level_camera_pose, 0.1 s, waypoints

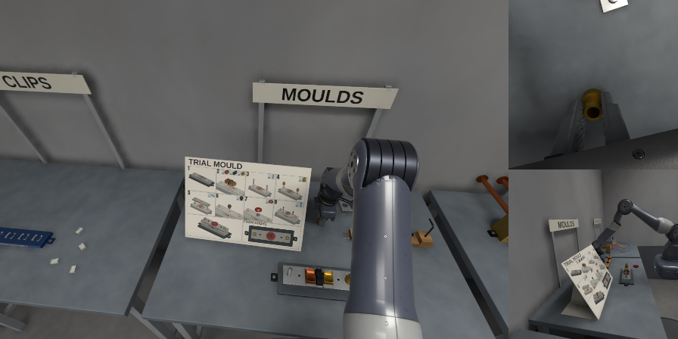R 255 772 528, 0 100 0, -10 0 -99, 20. Base. Camera 796, 0 69 72, 100 0 0
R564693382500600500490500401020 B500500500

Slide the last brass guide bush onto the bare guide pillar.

R560678368499600501490501401000 B499500500
